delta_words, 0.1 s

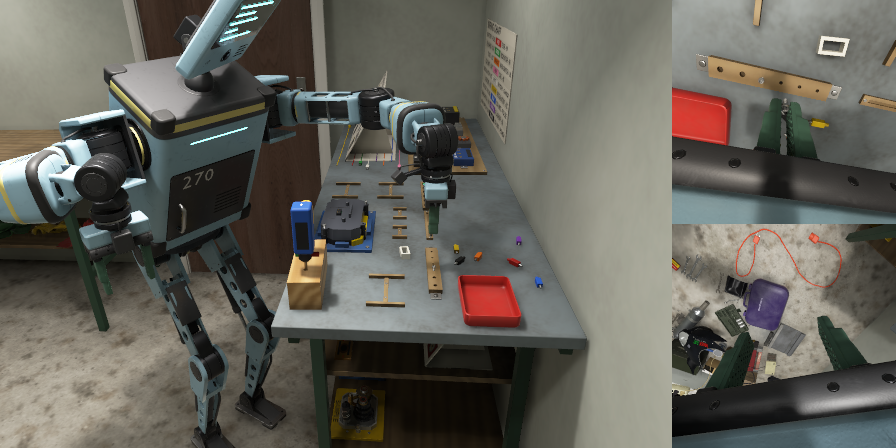R -418 506 816, 1 100 0, 79 0 61, 70. L 204 540 1051, 0 100 0, 12 0 99, 8. Base. Camera 650, -2 44 90, 100 4 0

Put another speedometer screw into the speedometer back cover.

R away 1 L left 26 up 16 away 24 tipaway 0 close 8 B500500500
